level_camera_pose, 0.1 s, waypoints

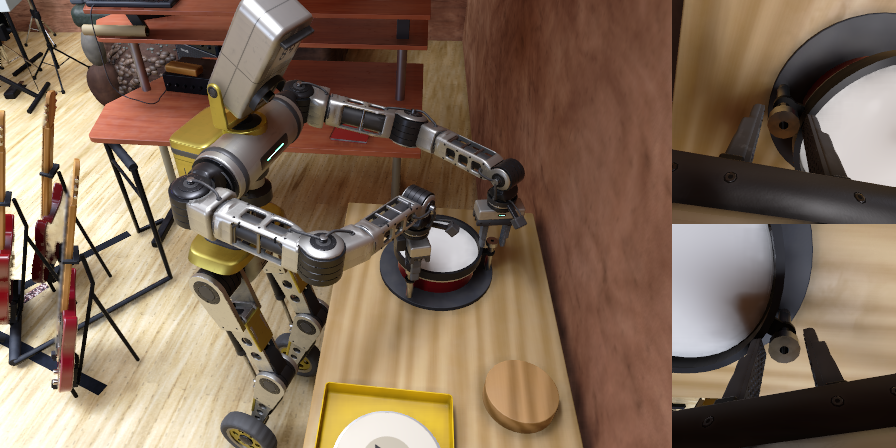R 154 949 914, 0 100 0, 14 0 -99, 40. L 367 949 1003, 0 100 0, -100 0 -4, 40. Base. Camera 1060, -2 66 75, 100 3 0
R539737478500600500514500401040 L592737501500600500400500496040 B500500500

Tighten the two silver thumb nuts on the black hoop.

R539737478500600500541500409040 L592737501500600500405500469040
